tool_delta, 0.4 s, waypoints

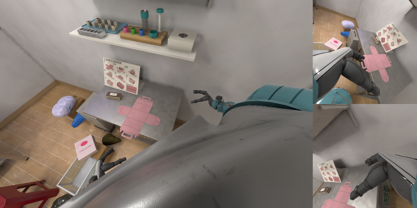R 260 568 442, -88 39 28, 37 18 91, 96, tips 15 -12 123, 21 106 124, 4 106 125. L -208 610 84, 61 42 68, 79 -43 -45, 96, tips 15 12 123, 21 -106 124, 4 -106 125. Base. Head -33 56. Camera 888, 0 83 56, 100 0 0

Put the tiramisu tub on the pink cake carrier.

R499501500500500500500 L500500501500500500500 B589578358
